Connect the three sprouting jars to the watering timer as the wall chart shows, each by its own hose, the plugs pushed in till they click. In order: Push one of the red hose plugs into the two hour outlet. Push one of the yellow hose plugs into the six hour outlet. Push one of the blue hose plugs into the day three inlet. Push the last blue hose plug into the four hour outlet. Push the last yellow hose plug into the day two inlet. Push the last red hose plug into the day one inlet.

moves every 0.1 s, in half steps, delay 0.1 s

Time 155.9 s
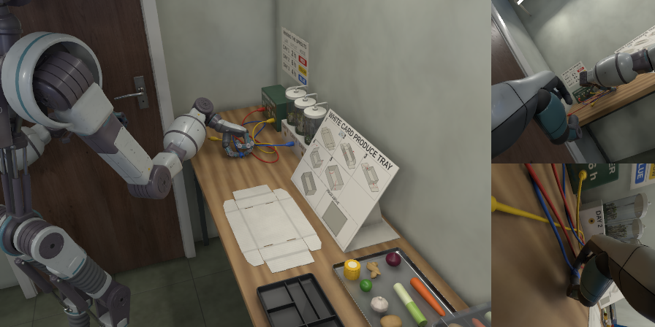C532 R485733635522575437596496529003t524541633i528575635m509554583e410704554 L365703647566571525434571474016t524468633i526416635m508446593e231700552

hold
hold
Rm500502499
hold
R499502501
R499494501
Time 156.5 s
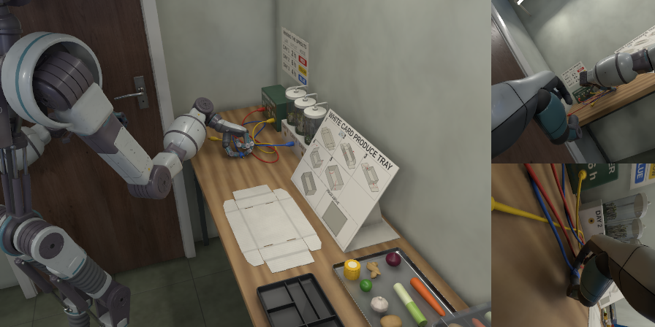C532 R485733635522575437596497529003t523541633i528575635m509556579e410704555 L365703647566571525434571474016t524468633i526416635m508446593e231700552

R499480501
R501462501500498500500t505521488i503480488m500500499e513496502
R507446510500492500500t504517491i502484491m500501498
R512440519500486500500t504514493i502487493m500501497
R521436538500476503500t503510495i502491496
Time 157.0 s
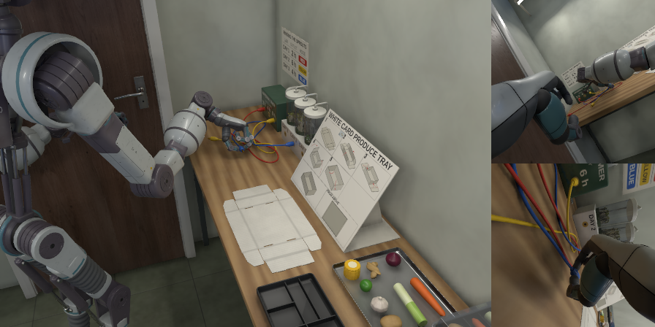C532 R486723638525575438594497534004t524541633i528574635m509557577e413703555 L365702647566571525434571475016t524468633i526416635m508446593e231700553

R526436552500468503500m500499500
R534438567501458501500t503511494i501490495
R539442575501450501500t503514493i502487494m500499502e566474502
R542446581501444501500t503516492i502485492e600464487
R540454582503442503500t503519490i502483491e595462486
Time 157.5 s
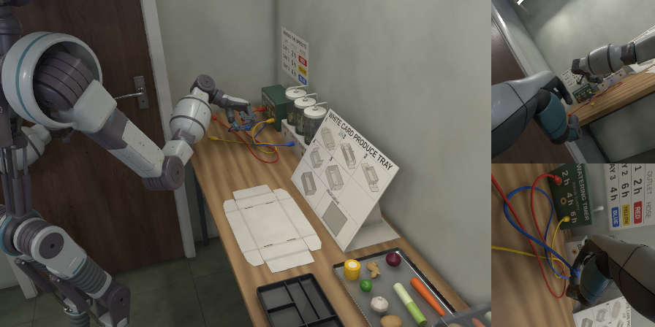C532 R495707656545575452574498567004t524541633i528574635m509556578e428696558 L365702647566571525434571475016t524468633i526416635m508446593e231700553

R536466581504440504500t504521489i503481489e570470490
R530472583504440504500t504523487i504479488
R525482583503438503500
R523490582503438503500
R521502579504438504500
